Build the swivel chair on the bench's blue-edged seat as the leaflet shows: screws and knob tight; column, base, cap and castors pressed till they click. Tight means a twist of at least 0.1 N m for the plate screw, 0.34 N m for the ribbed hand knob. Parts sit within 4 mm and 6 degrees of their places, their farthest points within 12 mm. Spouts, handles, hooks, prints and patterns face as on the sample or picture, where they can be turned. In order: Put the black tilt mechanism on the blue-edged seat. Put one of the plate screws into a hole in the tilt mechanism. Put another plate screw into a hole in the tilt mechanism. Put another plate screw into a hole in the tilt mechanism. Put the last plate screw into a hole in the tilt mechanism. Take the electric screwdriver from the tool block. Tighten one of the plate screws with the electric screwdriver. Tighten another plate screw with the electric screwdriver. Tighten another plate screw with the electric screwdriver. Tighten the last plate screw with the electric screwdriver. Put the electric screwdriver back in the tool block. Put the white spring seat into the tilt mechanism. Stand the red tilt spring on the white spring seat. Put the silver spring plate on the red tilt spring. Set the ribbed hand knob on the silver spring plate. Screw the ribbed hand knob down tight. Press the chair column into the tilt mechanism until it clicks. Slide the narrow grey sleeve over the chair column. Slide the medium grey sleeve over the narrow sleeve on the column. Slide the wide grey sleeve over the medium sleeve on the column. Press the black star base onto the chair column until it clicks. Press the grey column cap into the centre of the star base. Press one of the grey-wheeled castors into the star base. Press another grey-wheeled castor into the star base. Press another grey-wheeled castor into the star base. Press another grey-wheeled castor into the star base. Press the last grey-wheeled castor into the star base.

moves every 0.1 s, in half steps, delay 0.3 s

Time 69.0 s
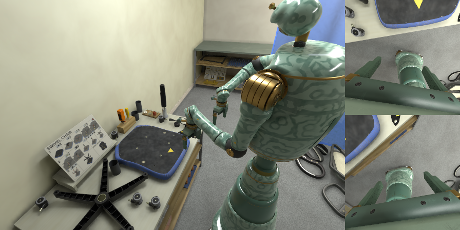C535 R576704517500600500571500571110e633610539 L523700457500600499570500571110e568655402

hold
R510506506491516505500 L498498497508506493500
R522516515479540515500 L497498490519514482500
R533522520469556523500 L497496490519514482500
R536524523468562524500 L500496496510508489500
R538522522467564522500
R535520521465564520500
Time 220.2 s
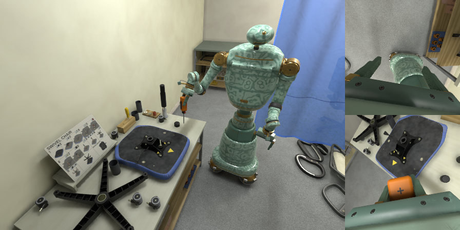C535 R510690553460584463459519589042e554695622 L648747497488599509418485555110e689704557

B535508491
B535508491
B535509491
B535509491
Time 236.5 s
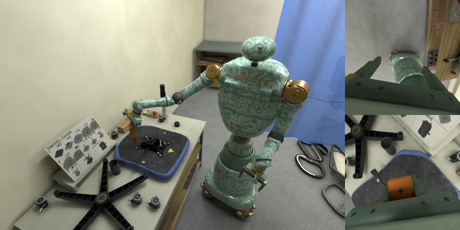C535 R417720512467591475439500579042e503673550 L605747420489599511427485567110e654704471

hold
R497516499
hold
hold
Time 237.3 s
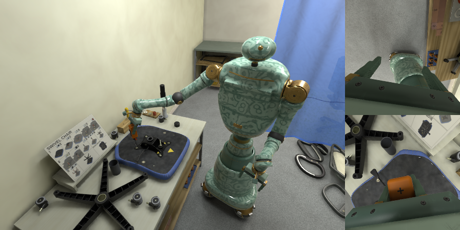C535 R417721512467591475439500579042e503673550 L605747420489599511427485567110e654704471

hold
hold
hold
hold
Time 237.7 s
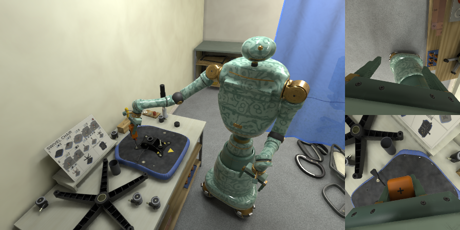C535 R417721512467591475439500579042e503673550 L605747420489599511427485567110e654704471

R497516499
hold
hold
hold
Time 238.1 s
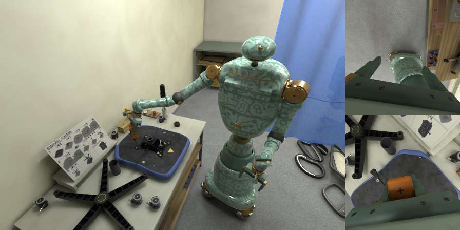C535 R417721512467591475439500579042e504673550 L605747420489599511427485567110e654704471

hold
hold
hold
R497516499
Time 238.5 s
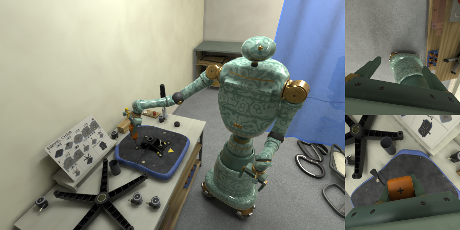C535 R417721512467591475439500579042e503673550 L605747420489599511427485567110e654704471

hold
hold
hold
hold
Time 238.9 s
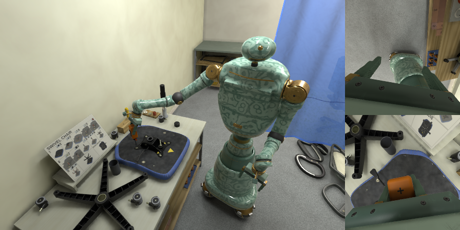C535 R417721512467591475439500579042e503673549 L605747420489599511427485567110e654704471

R499516498
hold
R497516499
hold
